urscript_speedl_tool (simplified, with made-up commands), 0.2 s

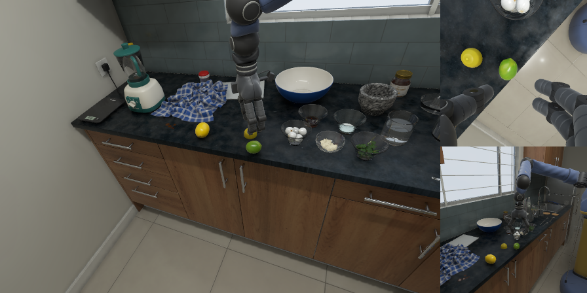R 35 485 654, 0 100 -1, 25 -1 -97, 58, tips 0 -41 177, 15 40 178, -15 40 178. Camera 641, -9 66 74, 99 14 0

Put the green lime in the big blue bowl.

speedl(in_tool([0.035, -0.077, 0.085, -0.02, 0.00, -0.06]), a=5)
rq_move(157)
set_thumb([0.000, 0.000, 0.000])
set_index([0.000, 0.000, 0.000])
set_middle([0.000, 0.000, 0.000])
